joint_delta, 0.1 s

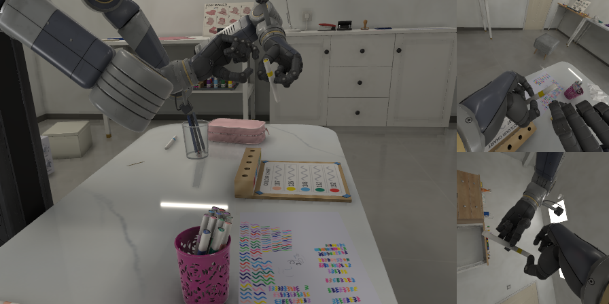R joints 4 54 -108 96 -57 -93 48, 479 76 311, 96 -28 -9, 26 70 66, 14, tips 17 26 107, 17 67 107, 6 43 74, -10 40 66, -21 39 60. L joints 31 41 -32 85 71 -90 17, 509 90 263, -38 -67 -64, -91 38 14, 2, tips 17 -34 106, 19 -56 108, 6 -45 64, -10 -43 57, -22 -42 51. Torso joints 380. Base. Camera 553 -769 404, -16 93 -33, 99 15 -3

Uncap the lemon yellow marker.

R491500488476481491492501t501500500i500500500m500500499r500500499l500500500 L500500500500500500500498t501497499i501504498m500500500r500500500l500500500 B500500500
